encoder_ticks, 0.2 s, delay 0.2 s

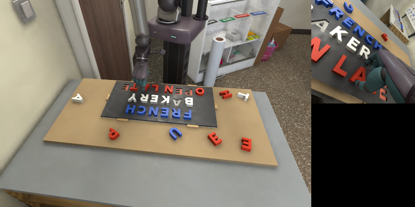R joints 8 49 7 133 -19 -37 -9, 415 50 45, 0 0 -100, 93 38 0, 24, tips 15 19 124, 15 70 125, 7 45 63, -10 43 56, -22 41 51. Torso joints 778. Base. Camera 1029 491 682, -60 -36 -71, -50 86 -2
2141,2610,2123,3558,1836,1627,1944,24,15,19,124,15,70,125,7,45,63,-10,43,56,-22,41,51,778,0,0,2048

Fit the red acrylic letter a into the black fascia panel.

2141,2616,2122,3556,1837,1623,1943,9,15,23,124,15,66,125,7,45,62,-10,43,56,-21,41,52,778,0,0,2048
